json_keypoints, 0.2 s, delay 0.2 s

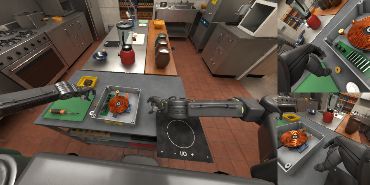R 403 -24 153, -6 43 -90, 99 16 1, 40, tips 12 3 105, 13 75 105, 5 36 62, -8 34 56, -17 33 50. L 466 367 110, 0 0 -100, -99 14 0, 40, tips 13 -13 104, 20 -65 105, 5 -66 105, -9 -34 56, -18 -33 50. Base. Head 6 51. Camera 128 9 629, 62 6 -78, 10 -99 0
{"right": {"points": [410.3, -75.3, 261.1, 372.9, -28.5, 152.9, 432.3, -19.0, 153.2], "thumb": [12.2, 3.0, 104.6], "index": [12.8, 75.2, 105.5], "middle": [5.5, 36.3, 62.4], "ring": [-8.1, 33.6, 55.5], "little": [-17.5, 32.8, 50.2]}, "left": {"points": [466.7, 366.9, 230.3, 436.5, 371.0, 110.5, 495.6, 362.7, 110.2], "thumb": [13.0, -13.2, 104.3], "index": [19.6, -65.3, 105.4], "middle": [4.9, -65.7, 105.4], "ring": [-8.6, -33.8, 55.7], "little": [-18.0, -32.5, 50.1]}, "base": [0.0, 0.0, 0.000], "head": [0.100, 0.899]}

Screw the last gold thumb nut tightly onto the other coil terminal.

{"right": {"points": [410.9, -75.2, 260.9, 373.7, -28.4, 152.6, 432.8, -19.0, 152.9], "thumb": [12.4, 3.6, 104.2], "index": [12.8, 75.4, 105.5], "middle": [5.5, 36.3, 61.9], "ring": [-8.5, 33.6, 55.3], "little": [-17.2, 32.8, 50.3]}, "left": {"points": [460.9, 375.5, 197.6, 431.1, 376.8, 77.6, 491.0, 373.9, 77.7], "thumb": [13.0, -13.0, 104.3], "index": [19.6, -64.9, 105.4], "middle": [4.9, -65.8, 105.4], "little": [-17.7, -32.6, 50.2]}, "base": [0.1, 0.0, 0.000]}
